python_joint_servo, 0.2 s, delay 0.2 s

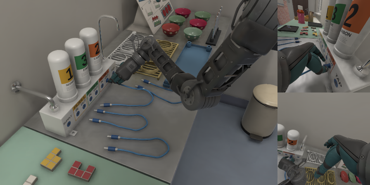R joints 78 25 -68 123 46 -116 94, 461 -33 406, 8 5 -100, 96 -26 7, 96, tips 15 -12 123, 21 106 124, 4 106 125, -13 107 122. L joints 17 2 -43 82 -41 -94 147, 557 115 70, 68 3 -73, 5 -100 0, 10, tips 15 -29 124, 16 -65 126, 7 -44 70, -10 -40 63. Torso joints 449. Base. Camera 94 859 737, 31 -69 -65, -91 -41 0
right.servo_j([1.363, 0.439, -1.180, 2.142, 0.798, -2.017, 1.641])
right.gripper.move(0.096)
right.move_thumb(0.015, -0.012, 0.123)
right.move_index(0.021, 0.106, 0.124)
right.move_middle(0.004, 0.106, 0.125)
right.move_ring(-0.013, 0.107, 0.122)
left.servo_j([0.290, 0.032, -0.758, 1.426, -0.722, -1.640, 2.561])
left.gripper.move(0.010)
left.move_thumb(0.015, -0.029, 0.124)
left.move_index(0.016, -0.065, 0.126)
left.move_middle(0.007, -0.044, 0.070)
left.move_ring(-0.010, -0.040, 0.063)
torso.move(0.449)
base.move(0.000, 0.000, 0.000)

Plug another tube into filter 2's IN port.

left.servo_j([0.145, 0.170, -0.696, 1.692, -0.743, -1.730, 2.554])
left.gripper.move(0.011)
left.move_index(0.015, -0.065, 0.126)
left.move_middle(0.006, -0.044, 0.075)
left.move_ring(-0.010, -0.040, 0.065)
